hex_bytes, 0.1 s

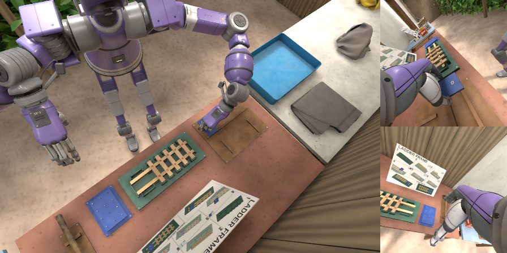R -291 588 222, 0 100 0, 42 0 -91, 96, tips 15 -12 123, 21 106 124, 4 106 125, -13 107 122. L 150 895 425, 0 100 0, 77 0 64, 31, tips 15 -16 124, 15 -78 125, 6 -44 65, -10 -41 58. Base. Camera 1770, 7 90 42, 100 -8 0

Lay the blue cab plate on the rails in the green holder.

8008008008008008000008008008008008008008008008008008008007F36DF7F0800800800D64800800800800800800800800800800800800800800800
